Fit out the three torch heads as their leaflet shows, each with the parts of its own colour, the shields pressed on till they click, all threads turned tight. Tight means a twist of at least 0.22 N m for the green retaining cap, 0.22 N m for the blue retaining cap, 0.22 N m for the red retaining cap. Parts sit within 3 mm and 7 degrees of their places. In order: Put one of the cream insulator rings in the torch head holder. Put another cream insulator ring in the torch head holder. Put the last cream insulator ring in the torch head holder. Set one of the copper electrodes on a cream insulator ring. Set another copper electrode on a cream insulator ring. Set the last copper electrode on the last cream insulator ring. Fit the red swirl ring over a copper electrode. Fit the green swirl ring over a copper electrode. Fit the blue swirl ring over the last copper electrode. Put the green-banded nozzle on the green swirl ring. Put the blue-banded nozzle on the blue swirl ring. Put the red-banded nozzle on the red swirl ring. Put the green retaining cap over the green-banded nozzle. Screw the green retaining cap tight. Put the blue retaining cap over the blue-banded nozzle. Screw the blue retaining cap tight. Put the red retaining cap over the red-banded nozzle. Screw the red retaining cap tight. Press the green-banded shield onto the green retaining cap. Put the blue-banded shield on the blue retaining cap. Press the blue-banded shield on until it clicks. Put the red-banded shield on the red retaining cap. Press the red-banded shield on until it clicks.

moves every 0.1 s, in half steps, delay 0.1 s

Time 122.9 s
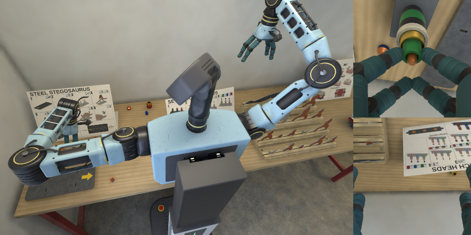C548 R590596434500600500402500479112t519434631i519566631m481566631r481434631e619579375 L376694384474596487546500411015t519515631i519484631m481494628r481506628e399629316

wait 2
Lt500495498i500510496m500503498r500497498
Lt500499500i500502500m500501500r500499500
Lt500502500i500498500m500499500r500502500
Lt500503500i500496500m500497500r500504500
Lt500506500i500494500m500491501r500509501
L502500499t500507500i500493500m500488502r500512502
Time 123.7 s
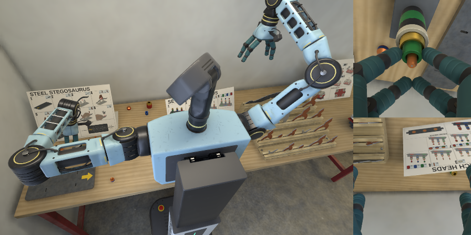C548 R590596434500600500402500479112t519434631i519566631m481566631r481434631e619579375 L376694384474596487546500411019t519517631i519482631m481493628r481508628e399629316

Lt500504500i500497500m500489502r500511502
Lm500492502r500508502
Lm500495501
Lr500503501
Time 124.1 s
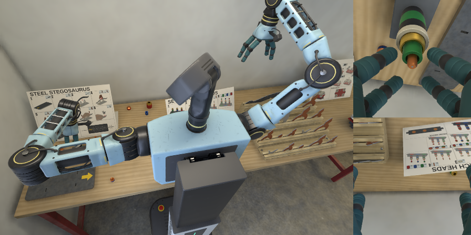C548 R590596434500600500402500479112t519434631i519566631m481566631r481434631e619579375 L376695384474596487546500411030t519523631i519477631m481481630r481520630e398629316

Lm500498500
hold
hold
L501470497t500502500i500498500m500497500r500503500
L507444503500498500500e501504497
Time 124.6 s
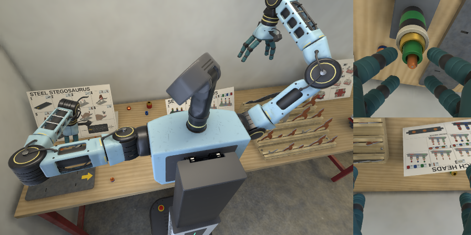C548 R590596434500600500402500479112t519434631i519566631m481566631r481434631e619579375 L376694384474596487546500411030t519523631i519477631m481477631r481523631e398629316

L532438526501490497500i500498500e491512523
L561452555502482496500
L582472580501474494500
L593488592503468493500
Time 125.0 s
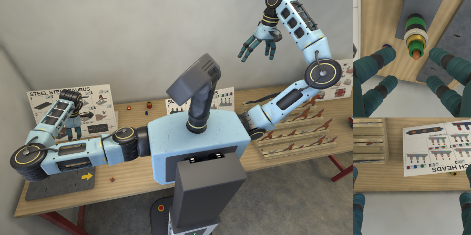C548 R590596434500600500402500479112t519434631i519566631m481566631r481434631e619579375 L382685390476596486552500415034t519525631i519475631m481475631r481525631e397630320

L597498594504464492500
L599500593507460493500
L599502590507458493500
L596504589508456494500e509514610
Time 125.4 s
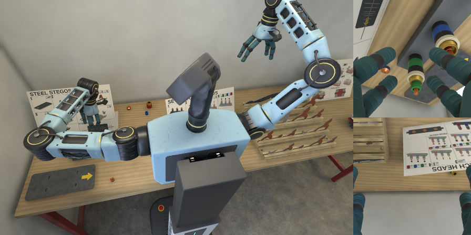C548 R590596435500600500402500479112t519434631i519566631m481566631r481434631e619579375 L399684407484597483571500429034t519525631i519475631m481475631r481525631e394634338

L597508591510456493500
L597508591510454493500
L597512591512454492500
L596514589511452495500
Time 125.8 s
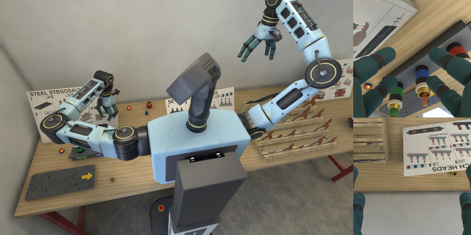C548 R590596434500600500402500479112t519434631i519566631m481566631r481434631e620579375 L414686422491598484586500448034t519525631i519475631m481475631r481525631e396637358

L596518589512454497500
L596520589512454497500
L595524591513454498500
L594528589513456498500
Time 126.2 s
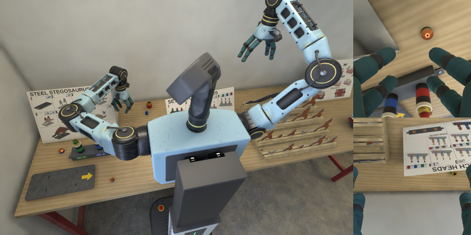C548 R590596434500600500402500479112t519434631i519566631m481566631r481434631e620579374 L433689441498599489598500479034t519525631i519475631m481475631r481525631e403640375

L592534587513458498500
L590544584513460498500
L584558578513464501500
L573572569511468502500
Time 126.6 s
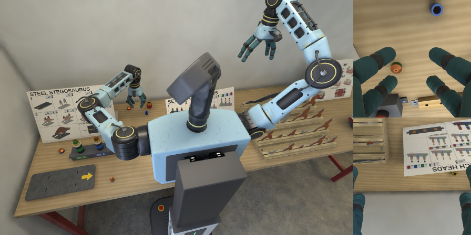C548 R590596435500600500402500479112t519434631i519566631m481566631r481434631e620579374 L448695455501600494600500502034t519525631i519475631m481475631r481525631e415644389

L552576549510474501500
L532572529508480502500
L513548513507488500500
L501524504
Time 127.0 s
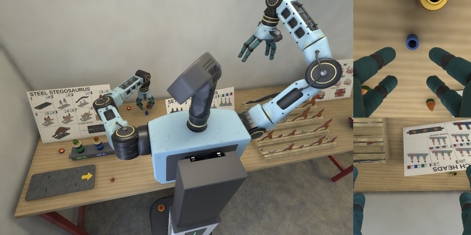C548 R590596435500600500402500479112t519434631i519566631m481566631r481434631e620579374 L459707465500600498598500519034t519525631i519475631m481475631r481525631e426649397

hold
hold
hold
hold
hold
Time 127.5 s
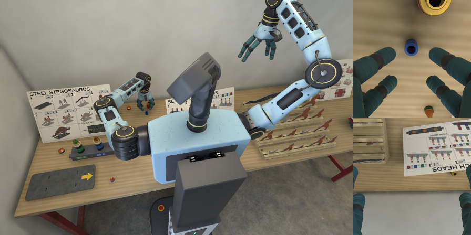C548 R590596434500600500402500479112t519434631i519566631m481566631r481434631e620579374 L459711466500600500598500522034t519525631i519475631m481475631r481525631e427650397

L498498497
hold
L498500497
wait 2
L499498498
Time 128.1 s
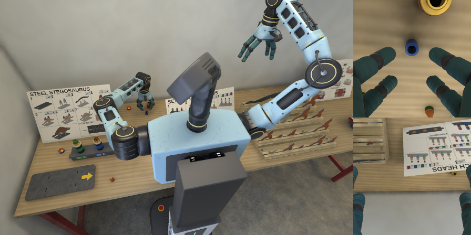C548 R590596434500600500402500479112t519434631i519566631m481566631r481434631e620579374 L459711466500600500598500521034t519525631i519475631m481475631r481525631e427650397

hold
L500506493
L500520486
L501536480
L502548477
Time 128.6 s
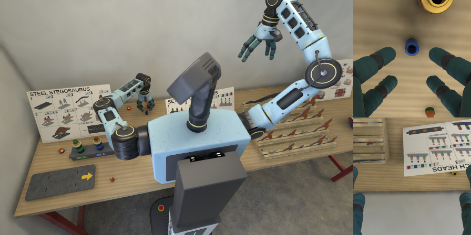C548 R590596435500600500402500479112t519434631i519566631m481566631r481434631e620579374 L459712466500600500598500521034t519525631i519475631m481475631r481525631e426651396

L504552481
L502548489
L500538493
hold
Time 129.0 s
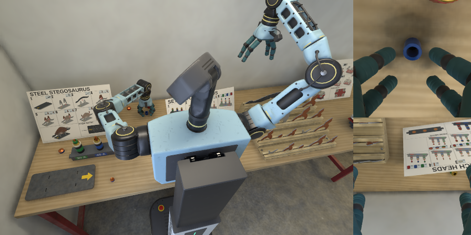C548 R590596434500600500402500479112t519434631i519566631m481566631r481434631e620579374 L460722463500600500598500522034t519525631i519475631m481475631r481525631e426654395

hold
hold
hold
Lt500489500i500511500m500511500r500488500
hold
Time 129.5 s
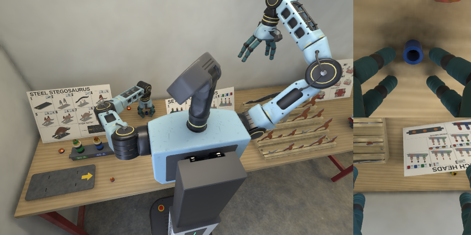C548 R590596434500600500402500479112t519434631i519566631m481566631r481434631e620579374 L460723462500600500598500521034t519525631i519475631m481475631r481525631e426655394

Lt500498499i500503499m500502499r500497499
Lt500495498i500508497m500507498r500492497
Lt500492497i500513495m500511496r500488495
Lt500490497i500515495m500514495r500486495
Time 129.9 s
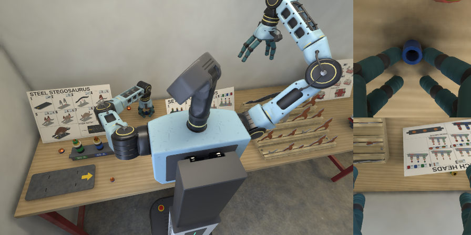C548 R590596435500600500402500479112t519434631i519566631m481566631r481434631e620579374 L460723462500600500598500522019t519518630i519482630m481482630r481516630e426655394

hold
Lt500491497i500514495m500505498
Lr500497499
hold
hold
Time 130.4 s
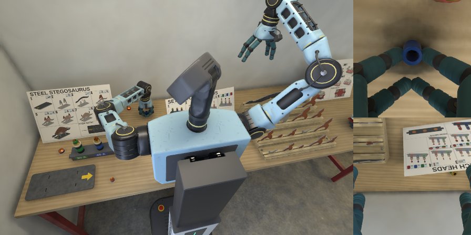C548 R590596434500600500402500479112t519434631i519566631m481566631r481434631e620579374 L460723462500600500598500521015t519516630i519484630m481493627r481506627e426655394

L499472498
L497444495
L490412485
L481396472
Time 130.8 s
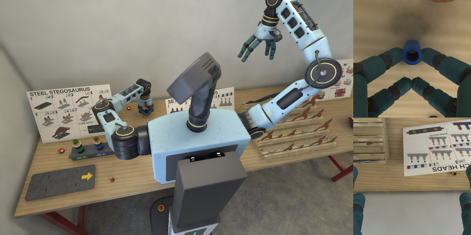C548 R590596435500600500402500479112t519434631i519566631m481566631r481434631e620579374 L459717462500600500598499521015t519516630i519484630m481493627r481506627e425654394

L468392452
L455398436
L443412423
L436426413
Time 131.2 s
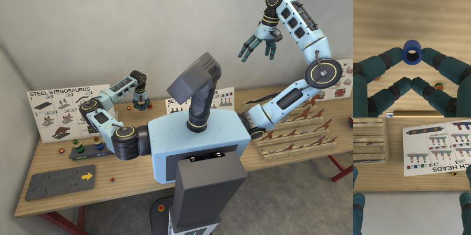C548 R590596434500600500402500479112t519434631i519566631m481566631r481434631e620579374 L454699454500600501598499521015t519516630i519484630m481493627r481506627e415647389

L432440406
L429452401
L427460399
L425468396
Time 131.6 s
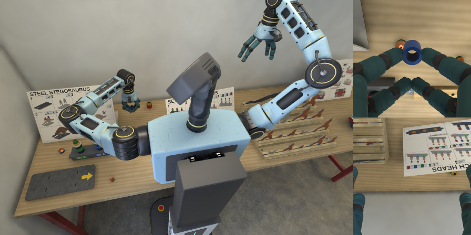C548 R590596434500600500402500479112t519434631i519566631m481566631r481434631e620579374 L442689438500600502598499521015t519516630i519484630m481493627r481506627e403642374

L425474396
L426478393
L426482393
L426486393497500502500
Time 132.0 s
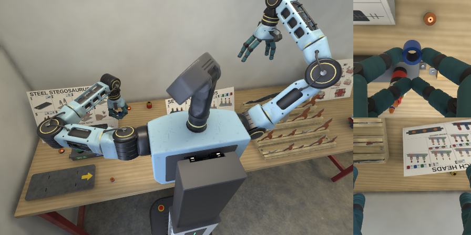C548 R590596434500600500402500479112t519434631i519566631m481566631r481434631e620579375 L430684422500600501598499521015t519516630i519484630m481493627r481506627e395638353

L423490393
L424492394
L426498393e525466372
L429504398e534472383
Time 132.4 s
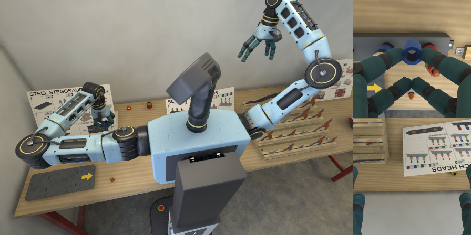C548 R590596434500600500402500479112t519434631i519566631m481566631r481434631e620579375 L415682401499600501598500521015t519516630i519484630m481493627r481506627e395631329

L443514418e533482406
L460520440
L478516467
hold
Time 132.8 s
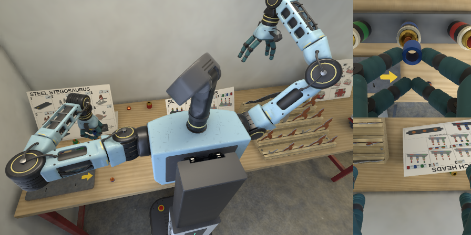C548 R590596434500600500402500479112t519434631i519566631m481566631r481434631e619579375 L406685387500600500598500521015t519516630i519484630m481493627r481506627e401627311

hold
L502500499
hold
hold
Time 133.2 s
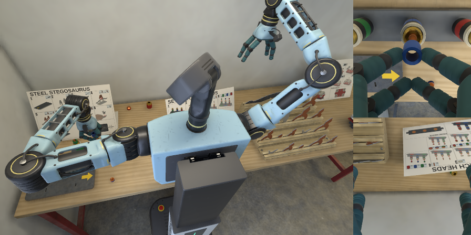C548 R590596434500600500402500479112t519434631i519566631m481566631r481434631e620579375 L405686386500600500598500521015t519516630i519484630m481493627r481506627e402626310

hold
hold
L503500498
hold
hold
L502498499
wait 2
L500500500
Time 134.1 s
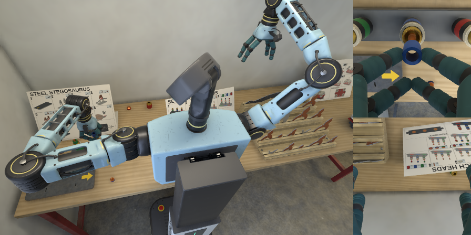C548 R590596434500600500402500479112t519434631i519566631m481566631r481434631e620579375 L405686386500600500598501521015t519516630i519484630m481493627r481506627e401627310

L501504502
L501508502
L500512500
L502518499
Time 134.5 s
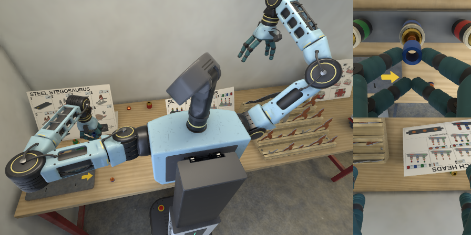C548 R590596434500600500402500479112t519434631i519566631m481566631r481434631e620579375 L405687387500600500598500521015t519516630i519484630m481493627r481506627e401627310

L502520499
L502522499
L501520497
L501514497
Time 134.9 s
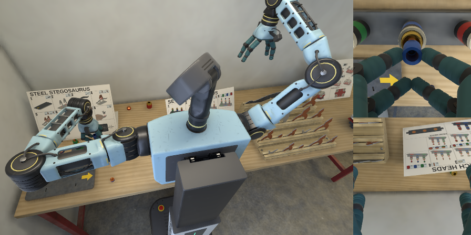C548 R590596434500600500402500479112t519434631i519566631m481566631r481434631e620579375 L405690387500600500598500521015t519516630i519484630m481493627r481506627e401627311

L501508497
hold
hold
L502500499
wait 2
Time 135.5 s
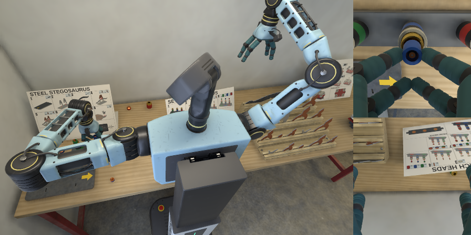C548 R590596434500600500402500479112t519434631i519566631m481566631r481434631e620579375 L405692387500600500598501521015t519516630i519484630m481493627r481506627e401626311

hold
L502500496
L502502496
L502504496
L502504499
L502506499
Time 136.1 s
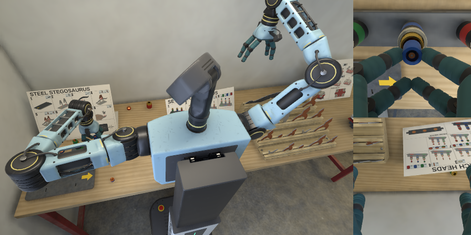C548 R590596434500600500402500479112t519434631i519566631m481566631r481434631e620579375 L405693386500600500598501521015t519516630i519484630m481493627r481506627e401626311

L502506499
L501506497
L501506497
L501508497
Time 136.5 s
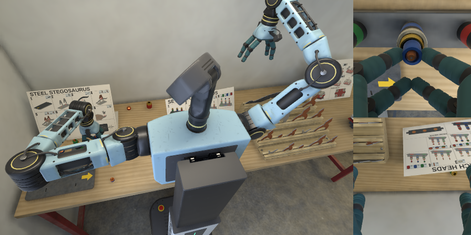C548 R590596434500600500402500479112t519434631i519566631m481566631r481434631e620579375 L405694386500600500598500521015t519516630i519484630m481493627r481506627e401626311

L502510499
hold
hold
hold
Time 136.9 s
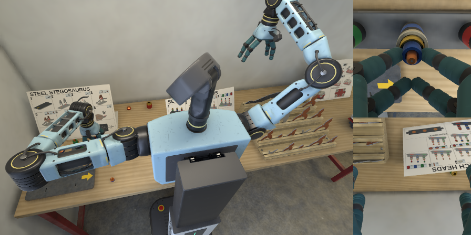C548 R590596434500600500402500479112t519434631i519566631m481566631r481434631e620579375 L405696386500600500598501521015t519516630i519484630m481493627r481506627e401626312

Lt500494498i500510496m500502499r500498499
Lt500498500i500503499m500501500r500499500
Lt500501500i500499500m500499500r500501500
Lt500503500i500497500m500497500r500504500
Lt500505500i500495500m500493501r500507501
Lt500507500i500494500m500490502r500511502
Lt500504501i500496501m500490503r500511503
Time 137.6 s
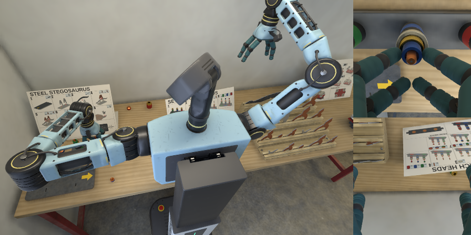C548 R590596434500600500402500479112t519434631i519566631m481566631r481434631e620579375 L405696386500600500598500521022t519519630i519481630m481490627r481509627e401626311

Lm500492503r500509503
Lm500494502r500506502
Lr500504501
hold
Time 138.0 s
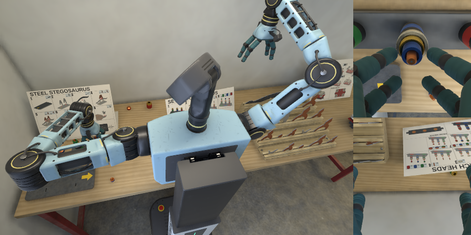C548 R590596434500600500402500479112t519434631i519566631m481566631r481434631e620579375 L405696386500600500598500521030t519523631i519477631m481480631r481520631e401626312

hold
L501472497t500502500i500498500m500497500r500504500
L506448501m500497500
L529434514500502500500t500502500m500497500
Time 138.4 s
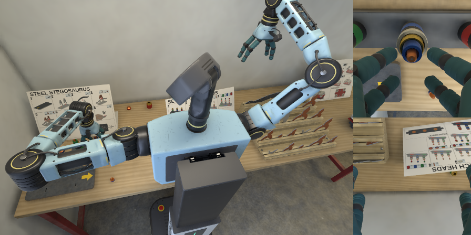C548 R590596434500600500402500479112t519434631i519566631m481566631r481434631e620579375 L405693386500600500598500521032t519524631i519476631m481477631r481524631e401626311

L556440530500504500500r500501500
L585460547499506498500
L601480557499508498500
L611496561499510498500
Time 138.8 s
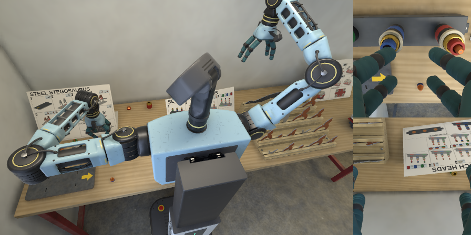C548 R590596434500600500402500479112t519434631i519566631m481566631r481434631e620579375 L413684391499600500598501520034t519525631i519475631m481475631r481525631e399628316

L613502561502510499500
L615508560502510499500
L615510560502512499500
L613516561502512499500e512532636
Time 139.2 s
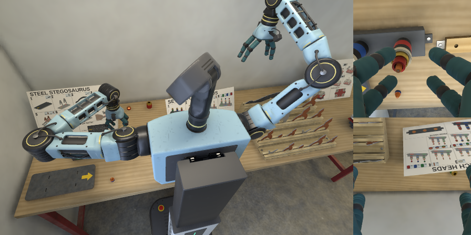C548 R590596435500600500402500479112t519434631i519566631m481566631r481434631e620579375 L435685404500600499599501513034t519525631i519475631m481474631r481525631e394634337

L613520561502512499500e524532633
L611526561502512499500e539530630
L610532559502512499500
L606542557502512499500
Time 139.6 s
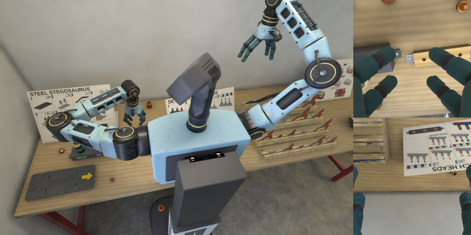C548 R590596435500600500402500479112t519434631i519566631m481566631r481434631e619579375 L455689416500600499600501505034t519525631i519475631m481474631r481525631e398640362

L602552555502512499500
L590568548503510498500
L576582541503508498500
L551582526503508498500
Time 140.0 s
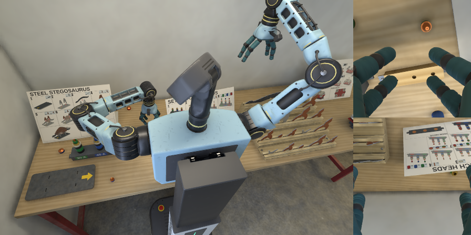C548 R590596435500600500402500479112t519434631i519566631m481566631r481434631e620579374 L473699426500600499600500499034t519525631i519475631m481474631r481525631e409647381

L528574513
L509548503
L500524500
hold
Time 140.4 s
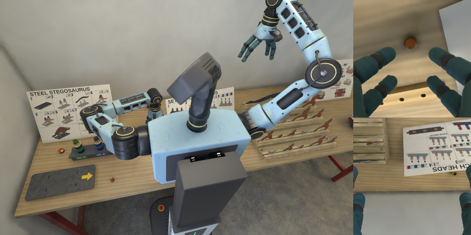C548 R590596435500600500402500479112t519434631i519566631m481566631r481434631e620579374 L478710429500600500600500496034t519525631i519475631m481474631r481525631e415653386

hold
hold
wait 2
L498500497
hold
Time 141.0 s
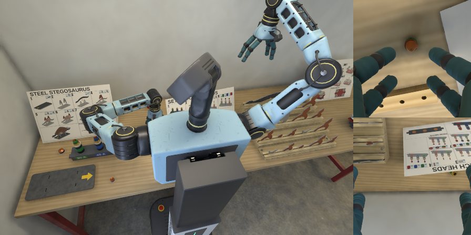C548 R590596435500600500402500479112t519434631i519566631m481566631r481434631e620579374 L478711429500600500600500496034t519525631i519475631m481474631r481525631e414653386

hold
hold
L499514491
L498528487
L498544482
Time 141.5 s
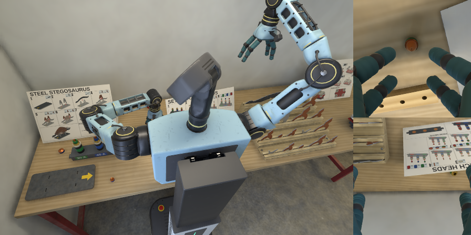C548 R590596434500600500402500479112t519434631i519566631m481566631r481434631e620579374 L478712428501600500600499496034t519525631i519475631m481474631r481525631e414653385

L498552482
L498552487
L499546491
L499530496
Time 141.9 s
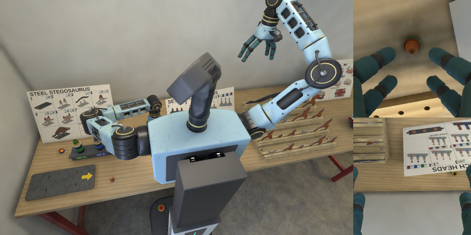C548 R590596434500600500402500479112t519434631i519566631m481566631r481434631e620579374 L478719426500600500600500496034t519525631i519475631m481474631r481525631e414656383

hold
hold
hold
Lt500493500i500507500m500506500r500494500
Lt500487500i500513500m500512500r500488500
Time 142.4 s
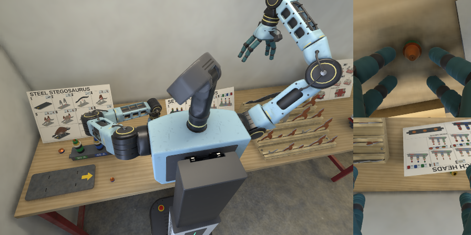C548 R590596435500600500402500479112t519434631i519566631m481566631r481434631e620579375 L477724426500600500600500496034t519525631i519475631m481474631r481525631e415658383

Lt500488500i500513500m500512500r500488500
Lt500494500i500506500m500505500r500495500
Lt500499499i500501499m500505500r500495500
Lt500496498i500507497m500503498r500497498
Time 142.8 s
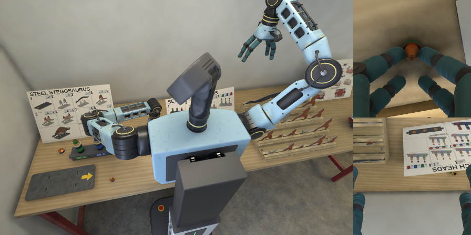C548 R590596434500600500402500479112t519434631i519566631m481566631r481434631e620579375 L478724426501600500600499496014t519514632i519484632m481485631r481515631e414658383

Lt500493497i500511496m500507497r500493497
hold
hold
hold
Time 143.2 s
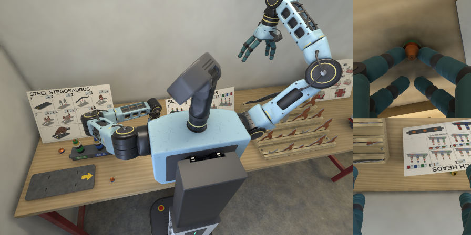C548 R590596435500600500402500479112t519434631i519566631m481566631r481434631e620579375 L477724426501600500600499496012t519514631i519486631m481491629r481509629e414658383

L499472498
L495442496
L483412492500498500500
L467396483500494500500
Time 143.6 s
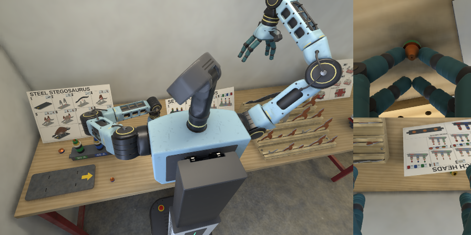C548 R590596435500600500402500479112t519434631i519566631m481566631r481434631e620579375 L477720426501600500600499496011t519514631i519486631m481492628r481508628e414656383

L446394474498494501500
L429400466498494501500
L412416458498492501500
L401428453498492501500
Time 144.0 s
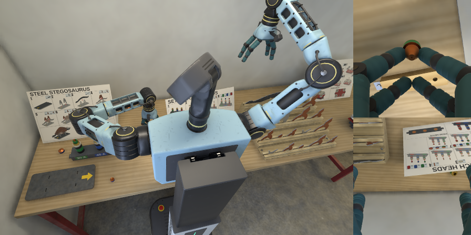C548 R590596435500600500402500479112t519434631i519566631m481566631r481434631e620579374 L469702422501600501600499499011t519514631i519486631m481492628r481508628e406648377

L393442452498492501500
L389452449498492501500
L388460448497490502500
L385466447497490502500
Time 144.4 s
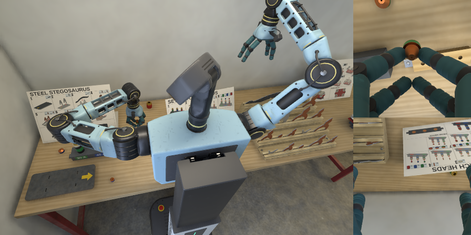C548 R590596434500600500402500479112t519434631i519566631m481566631r481434631e620579375 L451691414501600501600499504011t519514631i519486631m481492628r481508628e397641359

L384470446498490501500
L383476444498490501500
L383480444498490501500
L383484444498492501500
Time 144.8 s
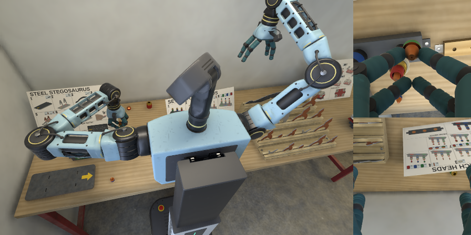C548 R590596434500600500402500479112t519434631i519566631m481566631r481434631e620579375 L433686406500600501600499509011t519514631i519486631m481492628r481508628e394634337

L381486445498492501500e520478407
L382488447498492501500
L384492446498492501500
L383496444499492503500
